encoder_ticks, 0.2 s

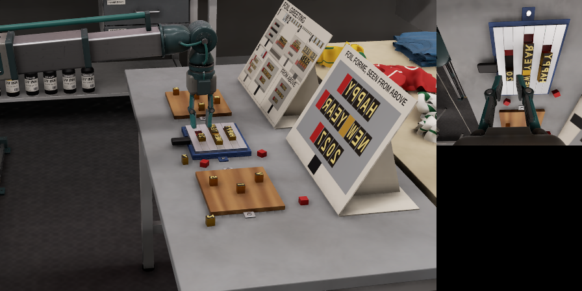R joints 1 94 154 157 0 -94 89, 819 -16 71, 0 0 -100, 100 -1 0, 27. Torso joints 561. Base. Camera 482 -1742 808, 20 89 -42, 98 -21 2
2061,3112,154,157,2047,983,3065,27,561,0,0,2048

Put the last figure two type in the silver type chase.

2103,3140,153,156,2047,955,3017,27,561,0,0,2048
